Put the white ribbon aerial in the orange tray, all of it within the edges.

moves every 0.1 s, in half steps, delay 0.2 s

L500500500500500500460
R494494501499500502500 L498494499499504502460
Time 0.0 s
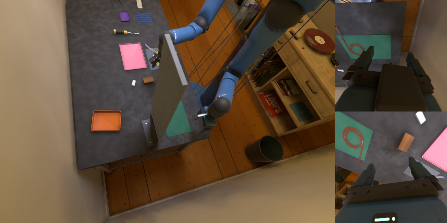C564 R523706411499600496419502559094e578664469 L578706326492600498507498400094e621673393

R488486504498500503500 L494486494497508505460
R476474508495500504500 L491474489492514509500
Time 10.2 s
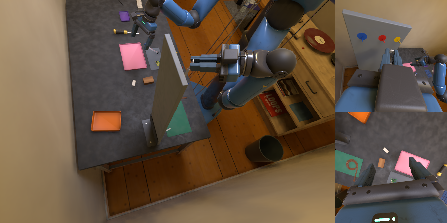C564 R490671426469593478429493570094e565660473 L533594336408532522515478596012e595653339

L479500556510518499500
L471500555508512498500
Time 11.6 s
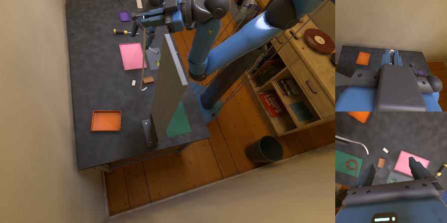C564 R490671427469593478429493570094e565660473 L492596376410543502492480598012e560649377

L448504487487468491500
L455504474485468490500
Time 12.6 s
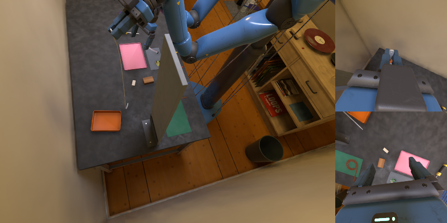C564 R490671426469593478429493570094e565660473 L472600354436549440437512577012e550640390

L475512444485468490500
L475512452487470491500
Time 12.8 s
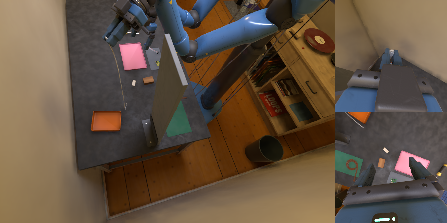C564 R490671426469593478429493570094e565660473 L469601348446547430429519568012e548638389

L476514460488474492500
L478514468490476493500
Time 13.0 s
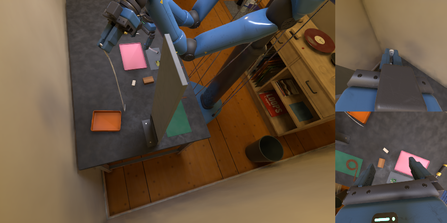C564 R490671427469593478429493570094e565660473 L466602343456545422422525558012e546635389

L478512476492478494500
L478510486492482494500
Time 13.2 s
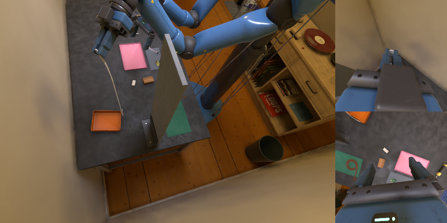C564 R490671426469593478429493570094e565660473 L463604339465543417418529549012e544632389

L481510489493486496500
L486508493495488497500
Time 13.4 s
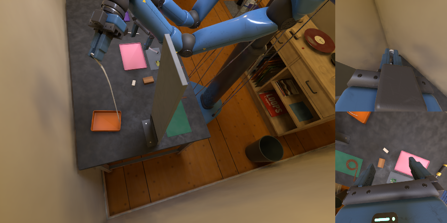C564 R490671426469593478429493570094e565660473 L461605337472541413415532542012e541629389

L489504495497492498500
L492502497498494499500
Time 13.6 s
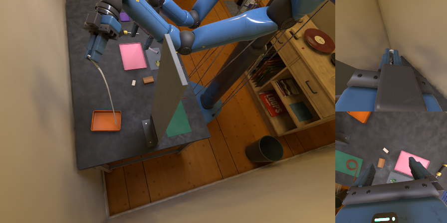C564 R490671427469593478429493570094e565660473 L459606336477540411414534537012e540626389

L497502498
hold
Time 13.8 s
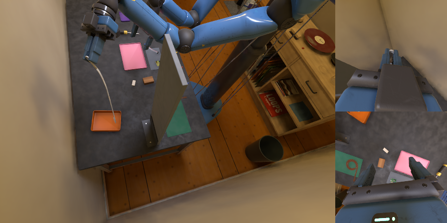C564 R490671426469593478429493570094e565660473 L458606336479539410413535535012e539624389

hold
hold
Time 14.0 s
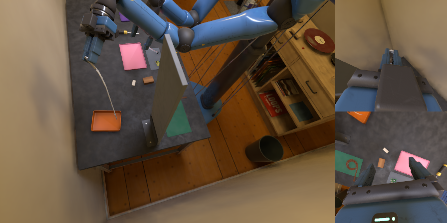C564 R490671426469593478429493570094e565660473 L458607336480539410413535535012e539624389

hold
hold
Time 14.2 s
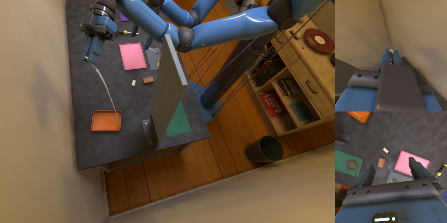C564 R490671426469593478429493570094e565660473 L458607336480539410413535535012e539624389

hold
hold
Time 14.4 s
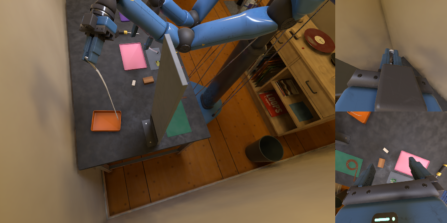C564 R490671426469593478429493570094e565660473 L458607336480539410413535535012e539624389

hold
hold
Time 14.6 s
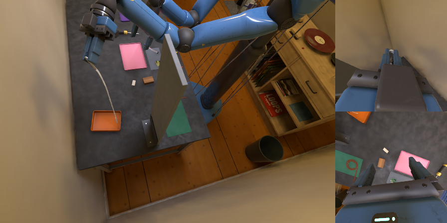C564 R490671426469593478429493570094e565660473 L458607336480539410413535535012e539624389

hold
hold
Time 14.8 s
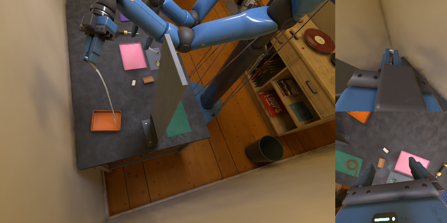C564 R490671426469593478429493570094e565660473 L458607336480539410413535535012e539624389

hold
hold
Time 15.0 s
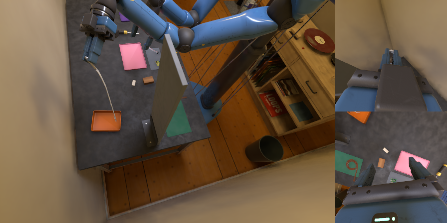C564 R490671426469593478429493570094e565660473 L458607336480539410413535535012e539624389

hold
hold
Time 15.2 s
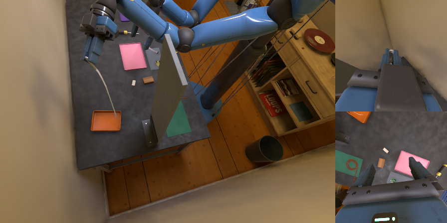C564 R490671426469593478429493570094e565660473 L458607336480539410413535535012e539624389

hold
hold
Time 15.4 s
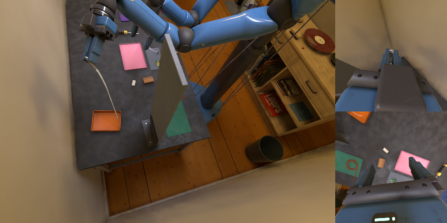C564 R490671426469593478429493570094e565660473 L458607336480539410413535535012e539624389

hold
hold
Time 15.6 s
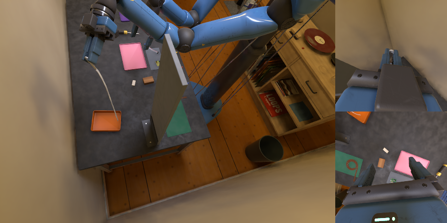C564 R490671426469593478429493570094e565660473 L458607336480539410413535535012e539624389

hold
hold
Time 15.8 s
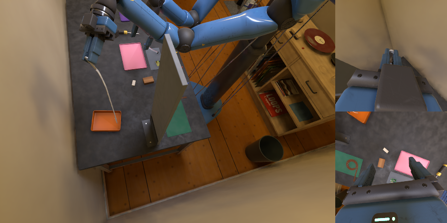C564 R490671426469593478429493570094e565660473 L458607336480539410413535535012e539624389

hold
hold
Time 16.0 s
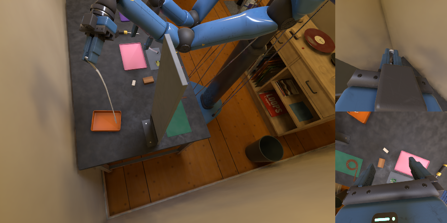C564 R490671426469593478429493570094e565660473 L458607336480539410413535535012e539624389

hold
hold
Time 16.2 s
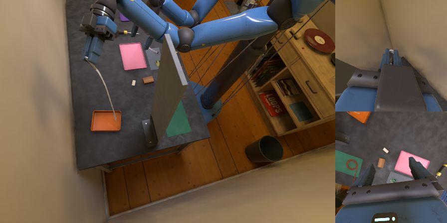C564 R490671426469593478429493570094e565660473 L458607336480539410413535535012e539624389

hold
hold
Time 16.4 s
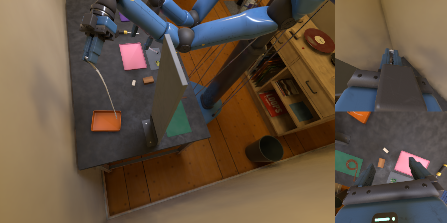C564 R490671426469593478429493570094e565660473 L458607336480539410413535535012e539624389

hold
hold
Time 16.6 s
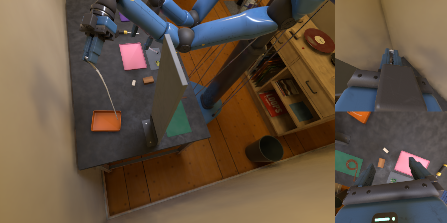C564 R490671426469593478429493570094e565660473 L458607336480539410413535535012e539624389

hold
hold
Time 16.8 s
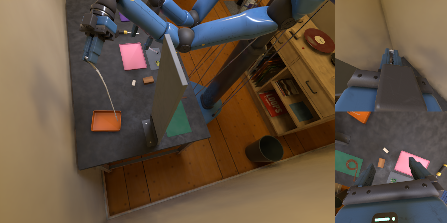C564 R490671426469593478429493570094e565660473 L458607336480539410413535535012e539624389

hold
L500498500
R500504500
R500510500e502512501 Le496502499
R502514501e500518500 Le494506501
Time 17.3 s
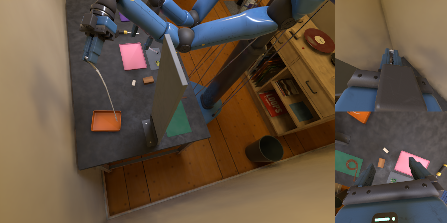C564 R490671426469593478429493570094e565660473 L458607336480539410413535535012e539624389

R502516501e500522500 L500498500498500499500e493508500
R500520500e500522500 Le493508500
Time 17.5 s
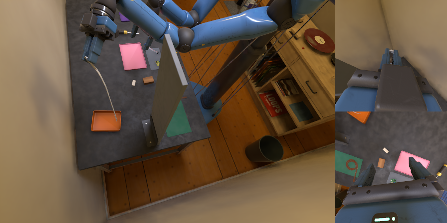C564 R490672426469593478429493570094e565662473 L458607336480539410413535535012e538625389

R500524500e500526500 Le493510500
R500528500e500530500 Le491512499
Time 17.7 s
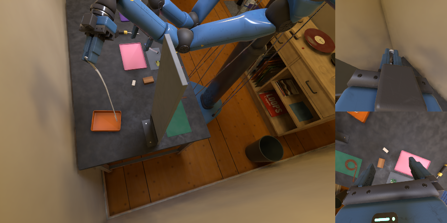C564 R490674427469593478429493570094e565664473 L458607336480539410413536535012e538626389

R500532500e500534500 Le490512501
R500534500e500536500 Le490512501
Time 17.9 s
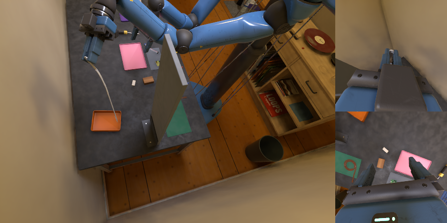C564 R490677427469593478429493570094e565668473 L458607336480539410413536535012e537627389

R500536500e500538500 Le488512499
R501538498e500540500 Le488512499
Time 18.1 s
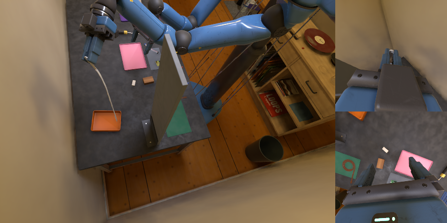C564 R490681427469593478429493570094e565672473 L458607336480539410413536535012e536629389

R501540498e502542501 Le488512499
R502542501e502542501 Le490512501
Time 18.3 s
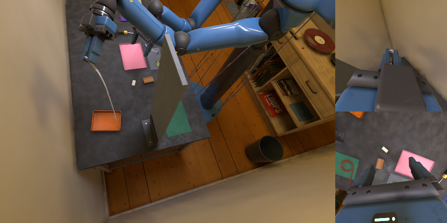C564 R490686427469593478429493570094e565676473 L458607336480539410413536535012e535630389

R502542501e503542502 Le490512501
R500542500e502542501 Le491510499
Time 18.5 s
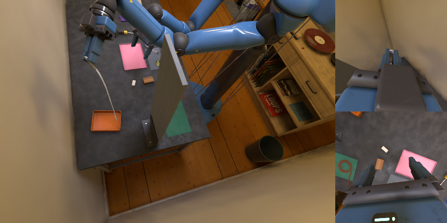C564 R490690426469593478429493570094e565680473 L458607336480539410413536535012e534632389

R500544500e502542501 Le491510499
R500544500e503542502 Le491510499
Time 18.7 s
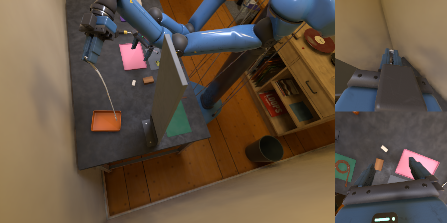C564 R490695426469593478429493570094e566685473 L458607336480539410413536535012e533633389

R500542500e503542502 Le491508499
R500538500e502540501 Le493508500
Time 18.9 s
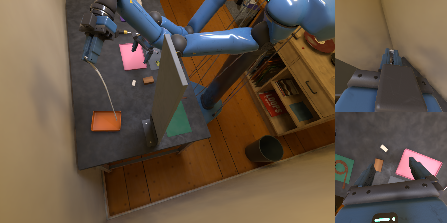C564 R490700426469593478429493570094e566690474 L458607336480539410413536535012e532634389

R502538501e502540501 Le493508500
R502536501e500540500 Le493506500
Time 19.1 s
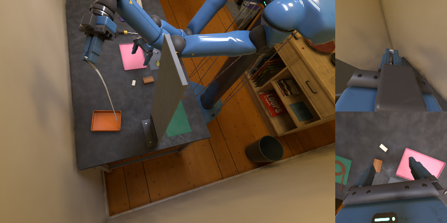C564 R490705426469593478429493570094e566694474 L458607336480539410413536535012e531635389

R500536500e498540499 Le493506500
R500532500e497540498 Le496506499
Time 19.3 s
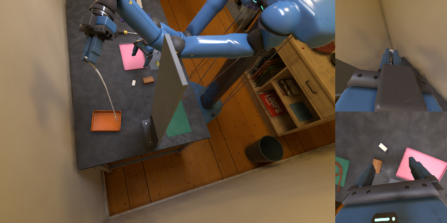C564 R490709427469593478429493570094e566698474 L458607336480539410413536535012e530636389

R500530500e497538498 Le496506499
R500526500e498532499 Le496504499
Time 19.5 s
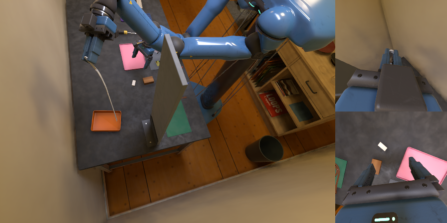C564 R490713427469593478429493570094e566703473 L458607336480539410413536535012e529637389

R500522500e500526500 Le497502501
R501518498e502520501 Le498502499
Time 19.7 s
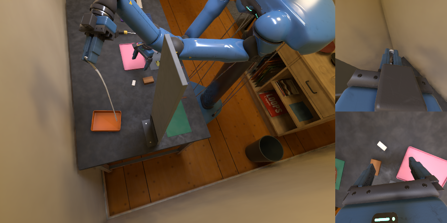C564 R490716427469593478429493570094e565706473 L458607336480539410413536535012e529637389

R503516499e502516501 Le500502500
R502512501e502512501 L500502500
